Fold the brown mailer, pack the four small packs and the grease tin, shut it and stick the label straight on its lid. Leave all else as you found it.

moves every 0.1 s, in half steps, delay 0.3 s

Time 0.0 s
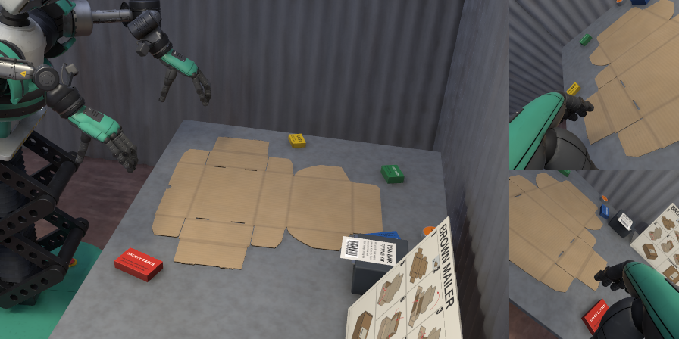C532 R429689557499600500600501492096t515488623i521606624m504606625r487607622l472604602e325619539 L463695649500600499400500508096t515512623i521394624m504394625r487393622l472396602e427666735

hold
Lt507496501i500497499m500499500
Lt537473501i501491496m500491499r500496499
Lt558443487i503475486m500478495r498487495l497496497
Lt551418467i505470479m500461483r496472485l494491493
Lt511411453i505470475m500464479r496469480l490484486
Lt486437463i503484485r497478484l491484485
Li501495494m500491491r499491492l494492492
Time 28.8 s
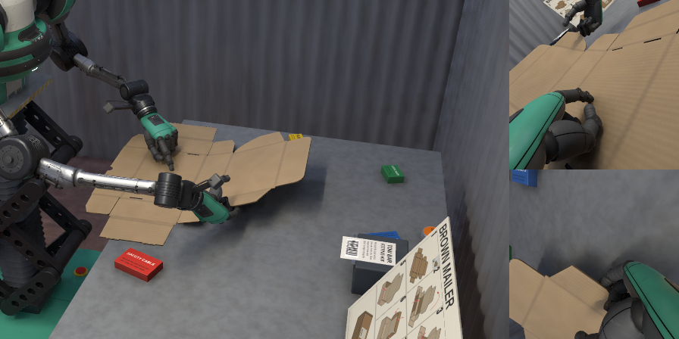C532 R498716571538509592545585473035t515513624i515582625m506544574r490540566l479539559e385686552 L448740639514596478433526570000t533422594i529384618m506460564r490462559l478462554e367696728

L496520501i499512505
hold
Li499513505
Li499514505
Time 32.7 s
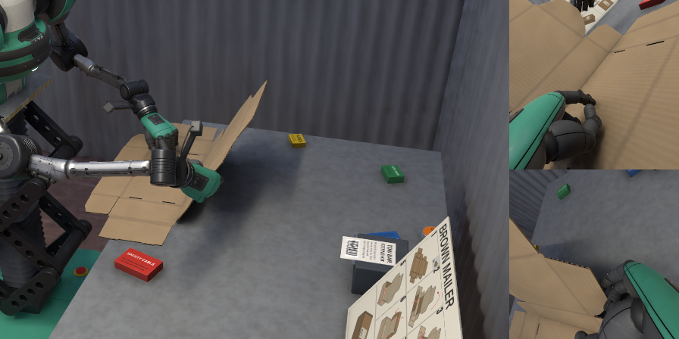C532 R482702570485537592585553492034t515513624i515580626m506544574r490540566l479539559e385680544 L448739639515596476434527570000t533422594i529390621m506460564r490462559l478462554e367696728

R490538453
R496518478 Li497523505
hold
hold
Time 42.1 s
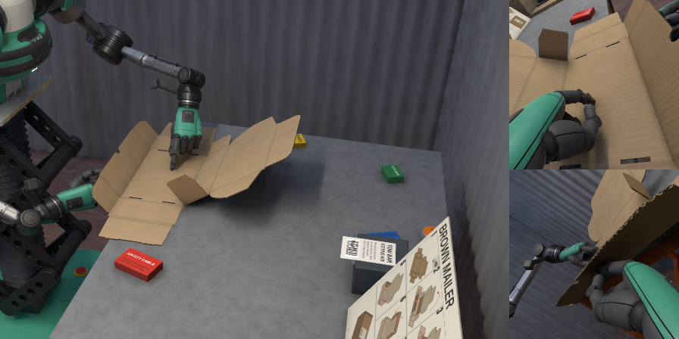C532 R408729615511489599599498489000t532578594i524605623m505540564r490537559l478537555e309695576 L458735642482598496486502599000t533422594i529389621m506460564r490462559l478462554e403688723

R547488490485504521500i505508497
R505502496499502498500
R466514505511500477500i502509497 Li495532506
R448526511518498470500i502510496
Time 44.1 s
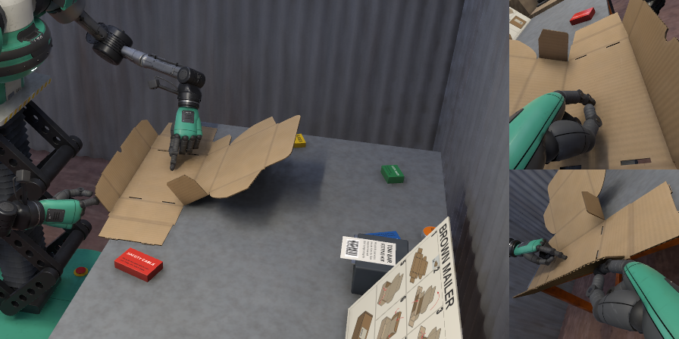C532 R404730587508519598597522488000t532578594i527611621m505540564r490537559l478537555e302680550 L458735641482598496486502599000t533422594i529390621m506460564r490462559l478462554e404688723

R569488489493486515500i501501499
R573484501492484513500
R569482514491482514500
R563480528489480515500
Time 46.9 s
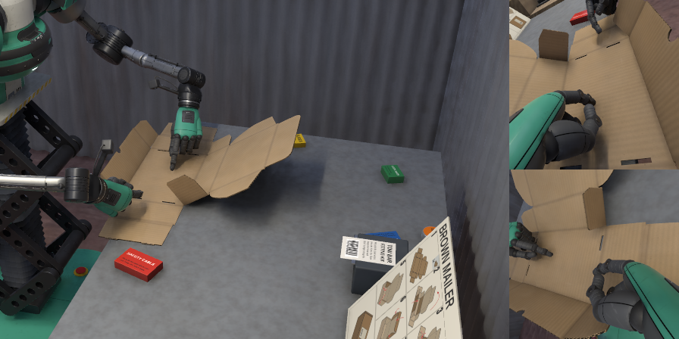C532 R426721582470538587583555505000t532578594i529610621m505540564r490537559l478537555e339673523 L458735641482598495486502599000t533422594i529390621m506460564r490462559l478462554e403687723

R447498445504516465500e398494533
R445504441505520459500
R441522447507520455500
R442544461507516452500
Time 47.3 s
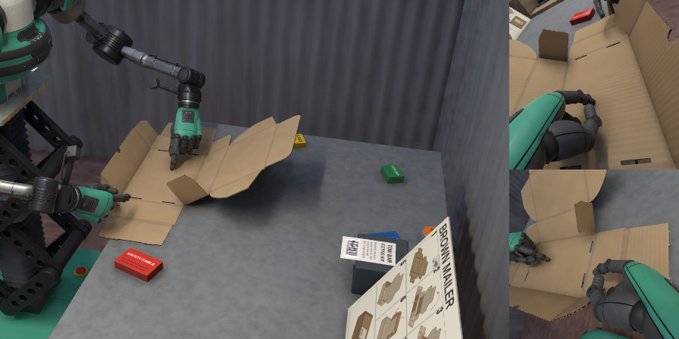C532 R418720573486540591592539497000t532578594i529610621m505540564r490537559l478537555e327664520 L458735641482598496486502599000t533422594i529390621m506460564r490462559l478462554e404688723

R446560473509512449500
R450564479508512447500
R462564486507512452500
R475568489508510460500
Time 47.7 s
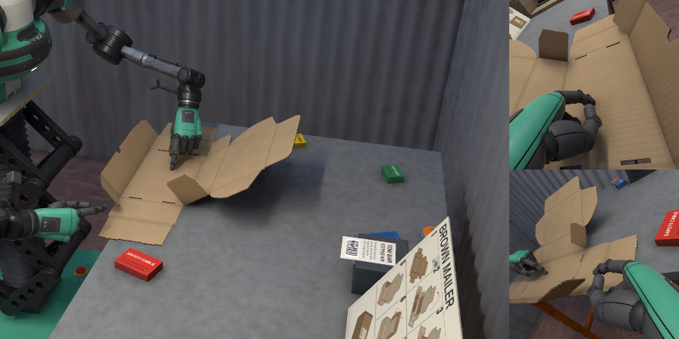C532 R407726563512535593599505486000t532578594i529610621m505540564r490537559l478537555e305674539 L458735641482598496486502599000t533422594i529390621m506460564r490462559l478462554e403687723

R488574494505508469500
R499576498502504479500e564542513
R517558500501502487500e561530495
R539526496
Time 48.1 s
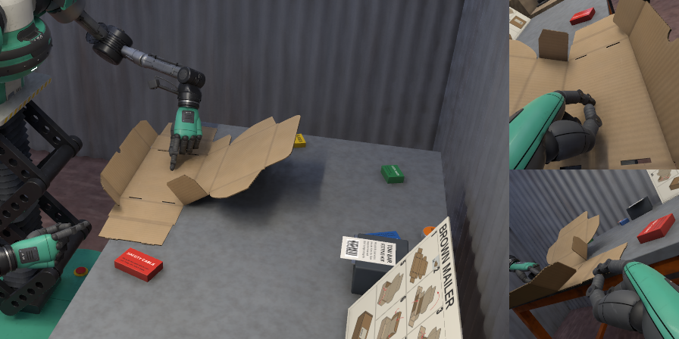C532 R400740558530523593593473477000t532578594i529610621m505540564r490537559l478537555e308689558 L458735641482598496486502599000t533422594i529390621m506460564r490462559l478462554e403687723

R552506494
R554500493
R540478498498500504500
R524446505499502508500
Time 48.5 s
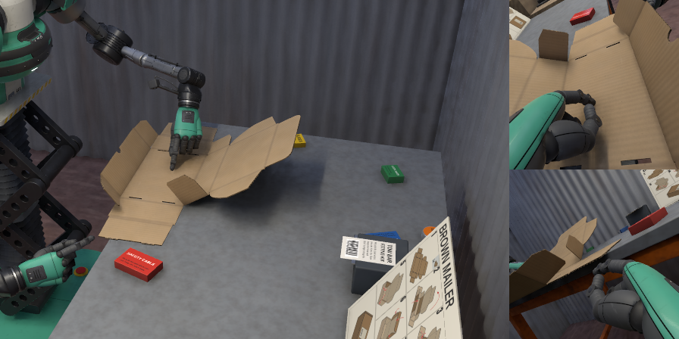C532 R405749558533519592590465475000t532578594i529610621m505540564r490537559l478537555e320697559 L458735641482598496486502599000t533422594i529390621m506460564r490462559l478462554e403687723

R514420512497502512500
R513406518495500514500e428460486
R517402527493494515500
R523404538492488516500i501500500
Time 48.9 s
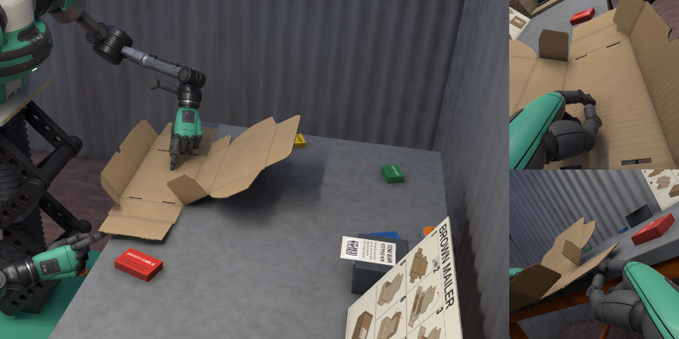C532 R412741558533521592592469475000t532578594i528610621m505540564r490537559l478537555e320696558 L458735641482598496486502599000t533422594i529390621m506460564r490462559l478462554e404687723

R529414550489484515500
R533428562488480514500i502501500
R537448574487476512500
R539466580485476513500e542472429
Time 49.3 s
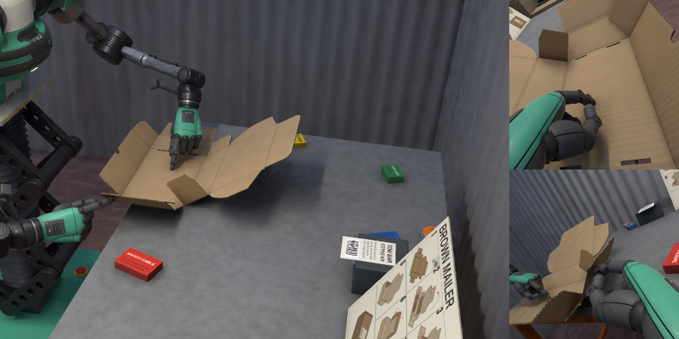C532 R415721565524531592596479482000t532578594i528609621m505540564r490537559l478537555e308687552 L458735641482598496486502599000t533422594i529390621m506460564r490462559l478462554e404688723

R537486584482476513500e555476433
R535502586482478509500e565486447
R530516582481482504500
R524528577481484501500
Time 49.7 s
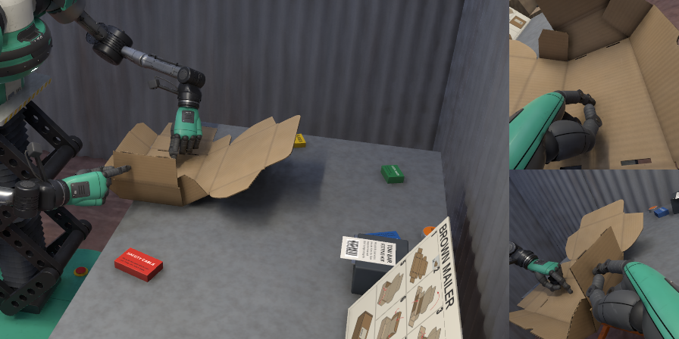C532 R421711581505542590599488501000t532578594i530611621m505540564r490537559l478537555e312680539 L458735641482598496486502599000t533422594i529390621m506460564r490462559l478462554e404688723

R511514529493494500500i499499501
R492486459508508501500
R476478416519518499500i499499500 Li495532505
R469488404521524492500i499501499
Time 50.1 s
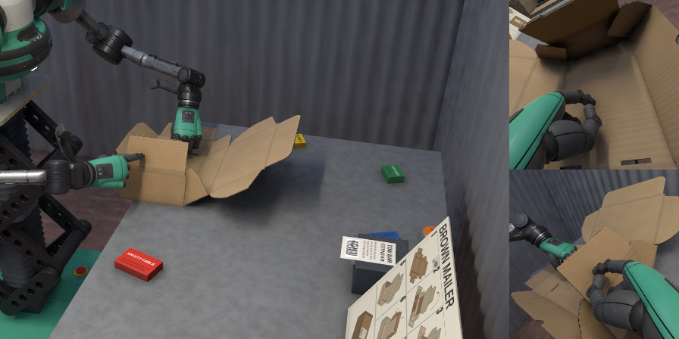C532 R426715597492553584598491515000t532578594i530611621m505540564r490537559l478537555e326679531 L458735641482598496486502599000t533422594i529390621m506460564r490462559l478462554e404687723

R466504403517524490500i499501499
R465520404514522492500i499500500
R466518403503512500500i500499500
R468504399488500514500e488458467
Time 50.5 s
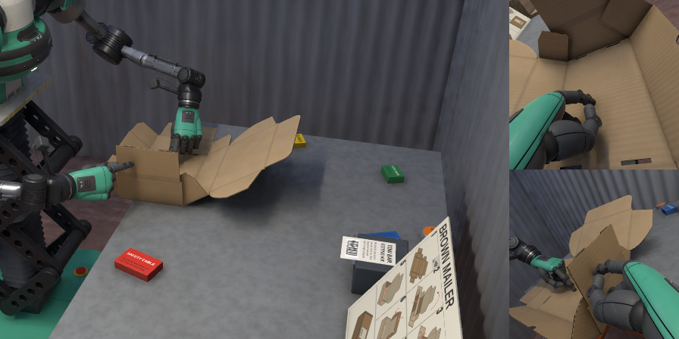C532 R421712580506542590599487499000t532578594i529610621m505540564r490537559l478537555e315678535 L458735641482598496486502599000t533422594i529390621m506460564r490462559l478462554e403687723

R484474410475492523500
R504438435467486526500
R526404464462482530500
R542382486461480531500
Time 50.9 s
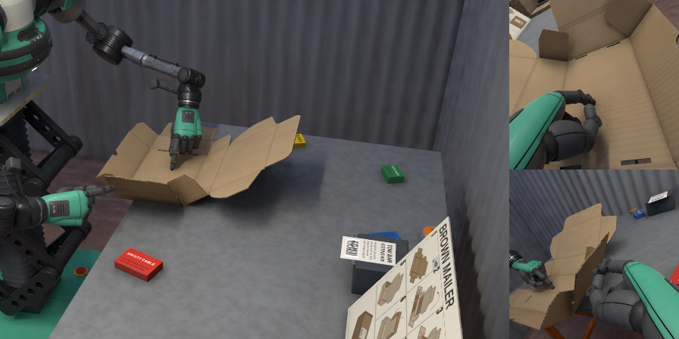C532 R414714560510546588599491494000t532578594i529610621m505540564r490537559l478537555e308676539 L458735641482598496486502599000t533422594i529390621m506460564r490462559l478462554e403687723

R537404500469484522500
R520456503485492511500
hold
hold
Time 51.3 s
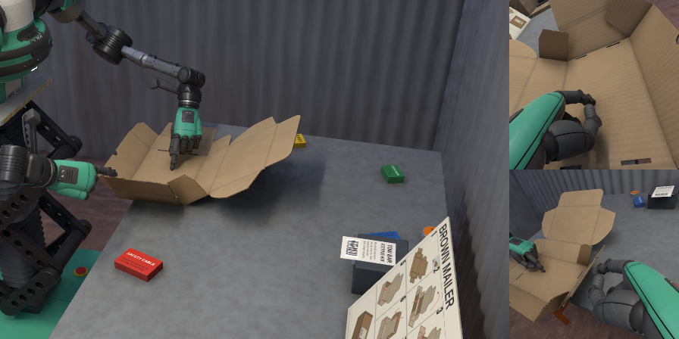C532 R419694552488568572599511506000t532578594i529610621m505540564r490537559l478537555e315656521 L458735641482598496486502599000t533422594i529390621m506460564r490462559l478462554e403687723

hold
hold
hold
R506500501
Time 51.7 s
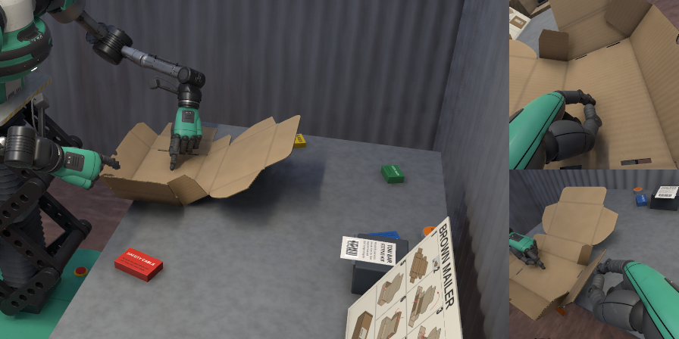C532 R419691552485570570599514508000t532578594i529610621m505540564r490537559l478537555e319652518 L458735641482598496486502599000t533422594i529390621m506460564r490462559l478462554e404687723

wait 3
Rt500498503i500500501m500500501
Rt499483517i497499502m500499515r500499503l500499501
Rt493450532i495497503m499513544r500499528l502496516
Rt488423527i493496503m499547558r497530559l499509543
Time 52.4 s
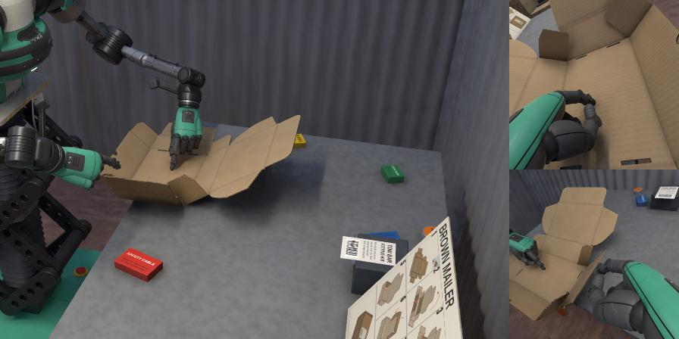C532 R420691553485570570599514508000t532578594i529610621m505540564r490537559l478537555e319652518 L458735641482598496486502599000t533422594i529390621m506460564r490462559l478462554e403687723

Rt486435514m499558545r495564558l494543552 Li494532505
Rt488453498m499548519r498563534l493571530
Rm500525501r500539506l496554507
Rt497489497m500514499r501517498l498529493
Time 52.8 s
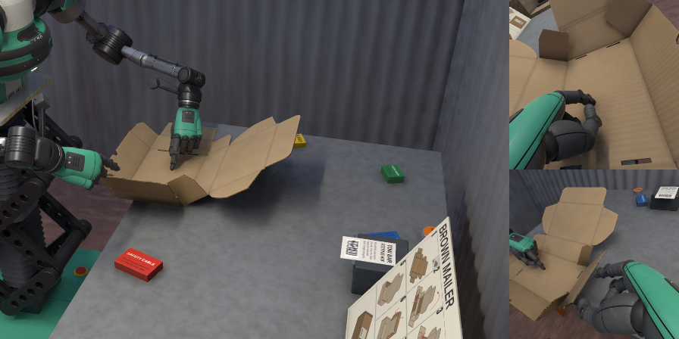C532 R420691553485570570599514508030t527535625i524608623m505551607r490536589l479532573e319652518 L458735641482598496486502599000t533422594i529390621m506460564r490462559l478462554e403687723

Rr500510498l500509495
R504502499r500507499 Li495532505
Re500510503
Rl499503498e500532510
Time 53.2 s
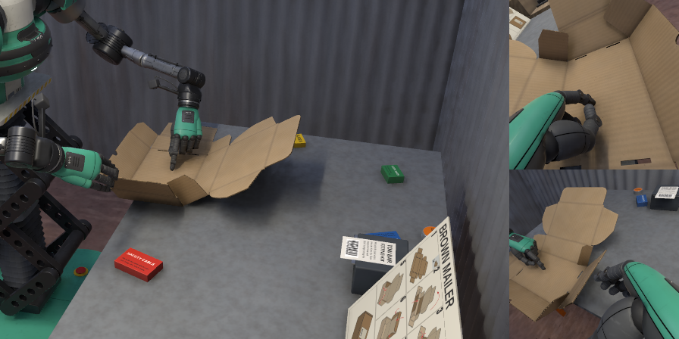C532 R420691553485570570599514508096t515489624i521605625m504602625r487600623l473598606e319652518 L458735641482598496486502599000t533422594i528390621m506460564r490462559l478462554e403687723

R504500502e501552519
Re503564525
Re508566528
R502502503e512568533
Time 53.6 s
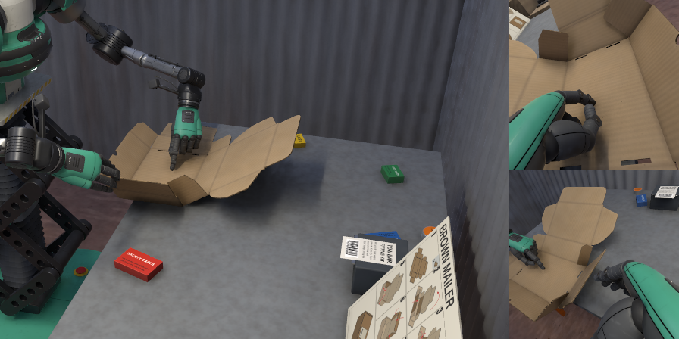C532 R420691552485570570599514507096t515488623i521605625m504606625r487607622l473601604e319655519 L458735641482598495486502599000t533422594i528390621m506460564r490462559l478462554e403688723

R502502503500498500500e517568537
Re524570542
Re529568546
R504502502501500502500e526550535
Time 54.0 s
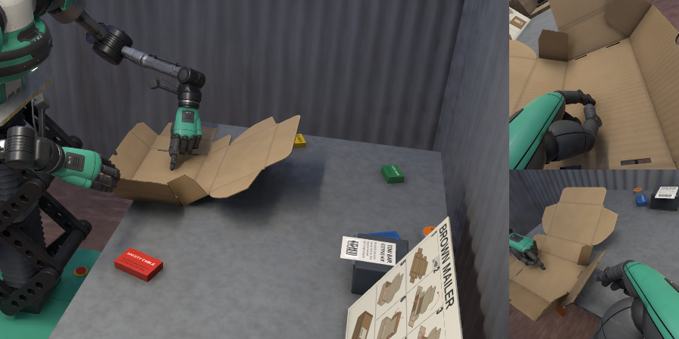C532 R420691552485570570599514507096t515488623i521605625m504606625r487607622l473601604e321669525 L458735641482598496486502599000t533422594i529390621m506460564r490462559l478462554e404687723

hold
hold
hold
R515488548482486503500
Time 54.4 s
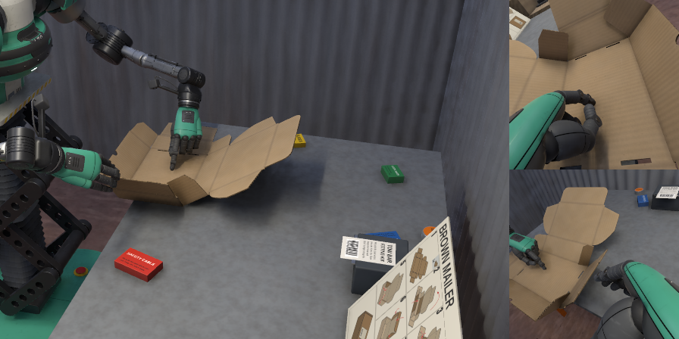C532 R420691552485570570599514508096t515488623i521605625m504606625r487607622l473601604e326683534 L458735641482598496486502599000t533422594i529390621m506460564r490462559l478462554e404687723

R528476596465474506500
R533474612460472507500 Li496532505
R530478609463472507500e592452450
R521494606468474501500e591474475
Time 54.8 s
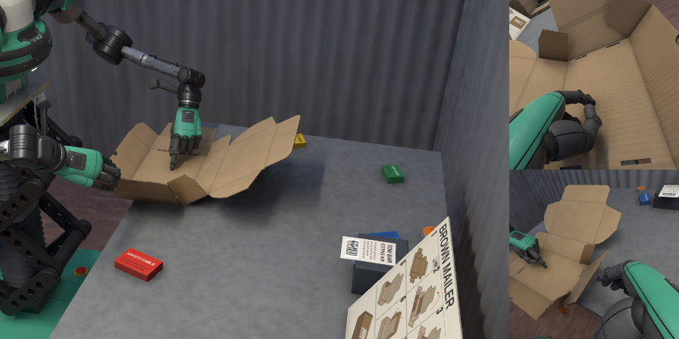C532 R420691556481573566598515511096t515488623i521605625m504606625r487607622l473601604e328682532 L458735641482598496486502599000t533422594i528390621m506460564r490462559l478462554e404687723

R512516608474478494500e577504503
R504538611479478488500
R499552610485480483500
R496558610488480484500
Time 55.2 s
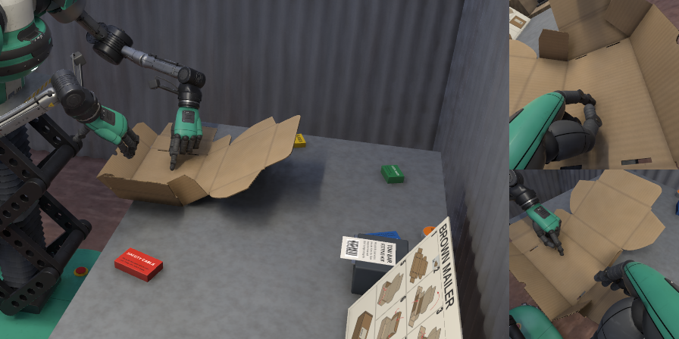C532 R424687576468586540594524524096t515488623i521605625m504606625r487607622l473601604e346673522 L458735641482598496486502599000t533422594i529390621m506460564r490462559l478462554e404687723

R495560608488480484500
R493570579491486487500
R490582540 Li494532505
R488588514500498497500
